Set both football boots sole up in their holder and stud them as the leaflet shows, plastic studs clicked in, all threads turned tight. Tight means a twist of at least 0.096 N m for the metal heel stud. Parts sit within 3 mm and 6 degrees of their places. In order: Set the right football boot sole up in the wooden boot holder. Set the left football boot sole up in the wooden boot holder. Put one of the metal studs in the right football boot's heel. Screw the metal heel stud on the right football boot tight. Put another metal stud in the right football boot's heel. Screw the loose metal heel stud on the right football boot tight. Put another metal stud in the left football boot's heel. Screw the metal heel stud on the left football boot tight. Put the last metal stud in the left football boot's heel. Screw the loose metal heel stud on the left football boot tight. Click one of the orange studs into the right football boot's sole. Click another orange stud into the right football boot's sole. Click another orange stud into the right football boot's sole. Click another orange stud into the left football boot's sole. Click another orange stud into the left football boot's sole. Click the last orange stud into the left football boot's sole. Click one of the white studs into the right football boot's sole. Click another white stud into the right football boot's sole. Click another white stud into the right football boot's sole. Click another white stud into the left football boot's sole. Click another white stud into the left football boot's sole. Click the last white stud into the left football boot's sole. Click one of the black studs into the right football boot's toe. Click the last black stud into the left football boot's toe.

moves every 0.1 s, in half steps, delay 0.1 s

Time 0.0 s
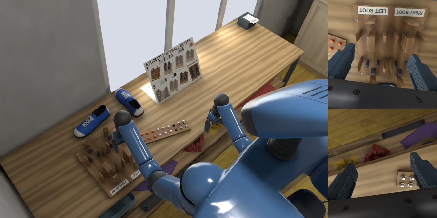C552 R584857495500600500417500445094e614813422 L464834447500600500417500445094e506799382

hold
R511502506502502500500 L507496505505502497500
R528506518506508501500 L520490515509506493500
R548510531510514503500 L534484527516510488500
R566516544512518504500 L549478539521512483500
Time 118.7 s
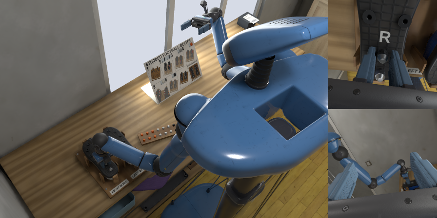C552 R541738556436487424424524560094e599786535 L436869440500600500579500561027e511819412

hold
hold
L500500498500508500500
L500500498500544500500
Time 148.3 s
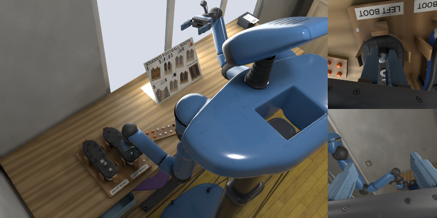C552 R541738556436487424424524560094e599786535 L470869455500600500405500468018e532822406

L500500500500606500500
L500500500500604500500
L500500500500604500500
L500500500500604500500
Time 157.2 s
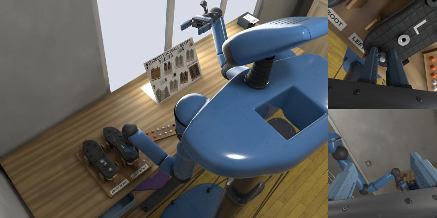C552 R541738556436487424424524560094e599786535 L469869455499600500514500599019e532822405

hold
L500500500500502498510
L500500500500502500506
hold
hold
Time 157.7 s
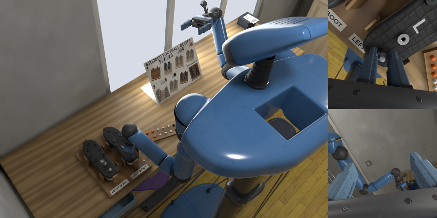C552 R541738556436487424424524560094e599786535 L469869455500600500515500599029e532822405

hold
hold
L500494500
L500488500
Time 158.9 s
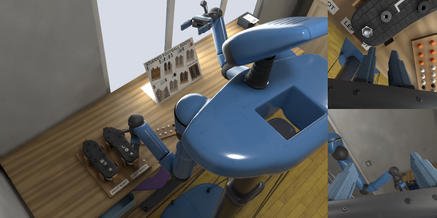C552 R541738556436487424424524560094e599786535 L479860464499600500508500600025e531822407

L570520573500484498500
L570526571500484498500
L568528573502484500500
L568530573502484500500
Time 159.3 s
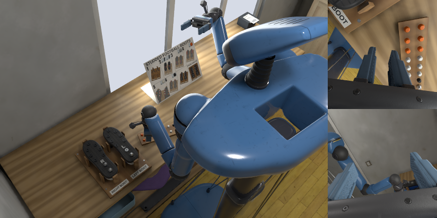C552 R541738556436487424424524560094e599786535 L494864480499600499497501600025e530822410

L570530573502484498500
L570530571500484498500
L568530571500484498500
L568532573502484498500
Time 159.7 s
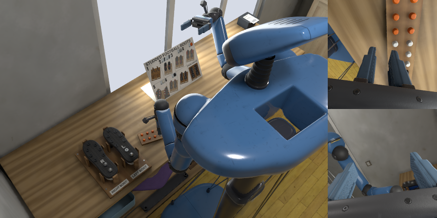C552 R541738556436487424424524560094e599786535 L510871496499600499484501599025e529821419

L568532573502486500500
L568530573502486500500
L567532570502484498500
L561534564500486498500
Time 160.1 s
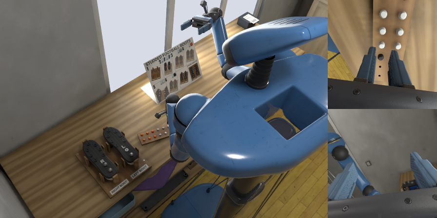C552 R541738556436487424424524560094e599786535 L525878512499600500473500596025e531818432

L551536554500488500500
L538534542502490500500
L525530526
L512524512
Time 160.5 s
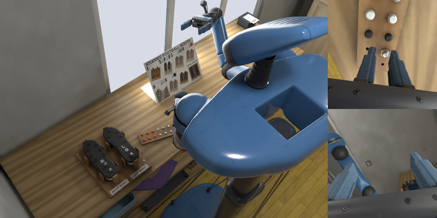C552 R541738557436487424424524560094e599786535 L537886524499600499464500593025e534813445

L505514505
hold
L500500500500498500500
hold
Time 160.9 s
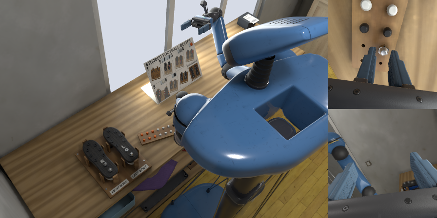C552 R541738556436487424424524560094e599786535 L538889525499600500464500593025e535811448

hold
L498512502
L494524501
L496524499
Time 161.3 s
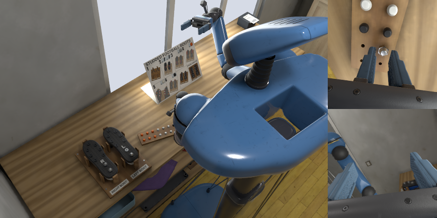C552 R541738556436487424424524560094e599786535 L538890526499600500463500593025e535811449

L498520498
L500512498
hold
hold
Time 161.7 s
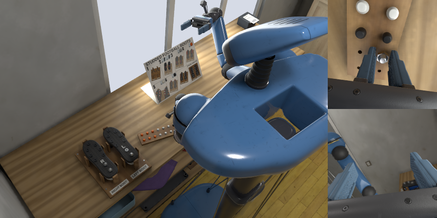C552 R541738556436487424424524560094e599786535 L538895526499600500463500593025e535810450

L500500500500498500475
hold
hold
hold
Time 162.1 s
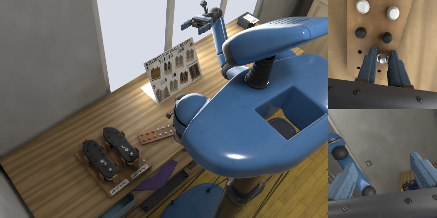C552 R541738556436487424424524560094e599786535 L538895526499600500462500593018e535810450

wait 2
L500498500
L500490500
L500482498
L499474496500498500500
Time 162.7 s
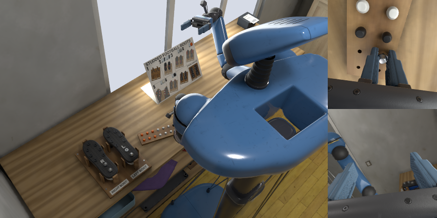C552 R541738556436487424424524560094e599786535 L538894526499600500462500593017e535810450

L495468495500496500500
L487462490500490500500
L482462483500482500500
L475470476500474500500
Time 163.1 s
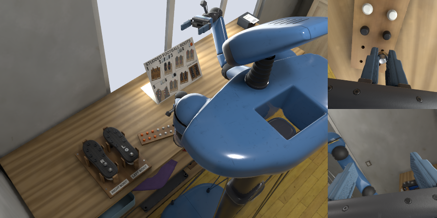C552 R541738556436487424424524560094e599786535 L536887525499600500458500591017e534812446

L468476473500468500500
L464482470500464500500
L462484468498462500500
L462484468498462500500
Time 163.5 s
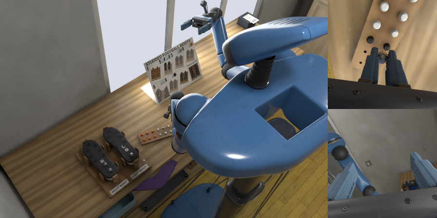C552 R541738556436487424424524560094e599786535 L529881519500600500438499579017e532816439

L462484468500464500500
L462484466500464500500
L464484468500462500500
L464484468500462500500
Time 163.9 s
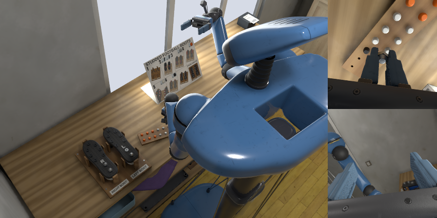C552 R541738556436487424424524560094e599786535 L521878512500600500418500558017e530818432

L462484468500462502500
L462484468498462502500
L462484466498464500500
L462484468500464500500
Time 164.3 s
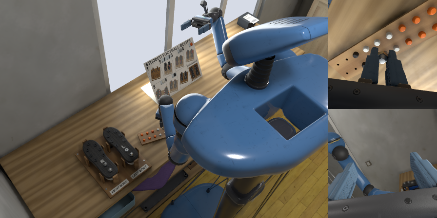C552 R541738556436487424424524560094e599786535 L513874505500600500405500531017e528820426

L464484468500462500500
L464484468500462500500
L462484468500462500500
L462484468500464500500
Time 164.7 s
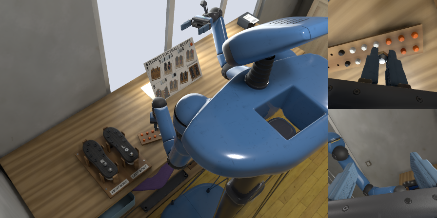C552 R541738556436487424424524560094e599786535 L504871498500600500400500502017e528821422

L462484468498464502500
L462484468498462502500
L464484468500462500500
L464484468500462500500
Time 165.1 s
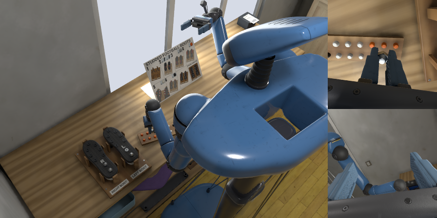C552 R541738556436487424424524560094e599786535 L496867491500600500404500474017e527821418

L462484468500462500500
L462484466500464500500
L462484468500464502500
L464484468498462502500
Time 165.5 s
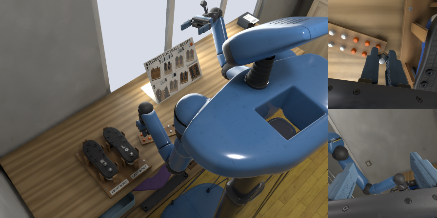C552 R541738556436487424424524560094e599786535 L487864483501600500415501447017e526822416

L464486468498462500500
L462490468500462500500
L462492468500464500500
L462494468500464500500
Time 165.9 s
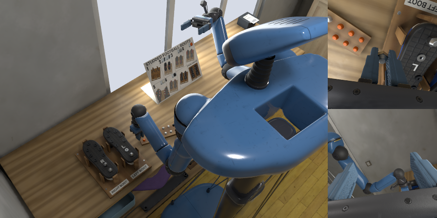C552 R541738556436487424424524560094e599786535 L479861476500600500435500424017e525822415

L462496468500462502500
L464496468500462502500
L464498468500464500500
L466506471500466500500
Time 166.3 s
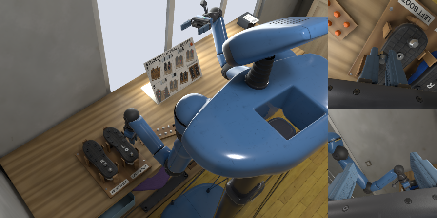C552 R541738556436487424424524560094e599786535 L470860469500600500459500409017e524822414

L471514476498470500500
L479520481498478500500
L484522486500486502500
L491522493500492502500
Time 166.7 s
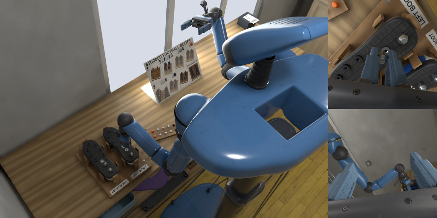C552 R541738556436487424424524560094e599786535 L464862464501600500480500402017e523821413

L498520498500492500500
L500510500500470500500
L500502500500448500500
L500500500500462500500
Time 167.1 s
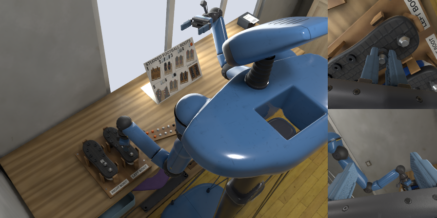C552 R541738556436487424424524560094e599786535 L463867463500600500494500400017e523822413

hold
hold
L502506498
L501512496
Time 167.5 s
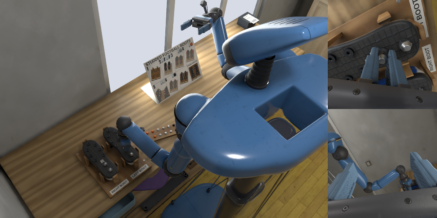C552 R541738556436487424424524560094e599786535 L463867463500600500511500401017e523822413

L501512496
L500510498502506500500
L500504500500542500500
L500502500500580500500
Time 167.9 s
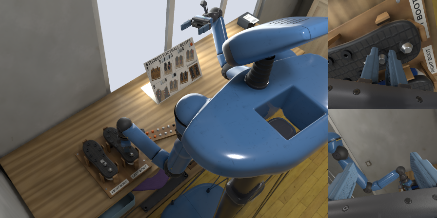C552 R541738556436487424424524560094e599786535 L463869462500600500509500400017e524822412

L500502500500596500500
L500502500500600500500
L500502502500602500500
L500502502500600500500
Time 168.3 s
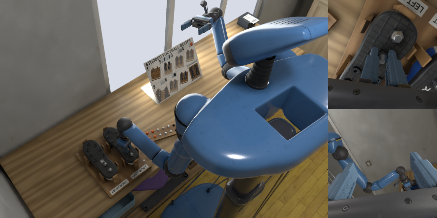C552 R541738556436487424424524560094e599786535 L463869462500600500444500417017e524822412

L500502502500600500500
L500502502500600500500
L500502502500600500500
L502502502500600500500
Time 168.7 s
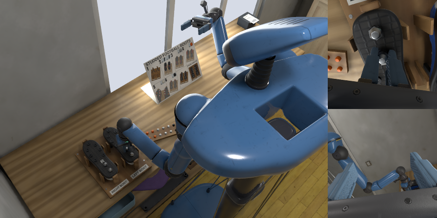C552 R541738556436487424424524560094e599786535 L463869462500600499402500479017e524822412

L502502502500600500500
L500502500500600500500
L500502500500600500500
L500500500500600500500
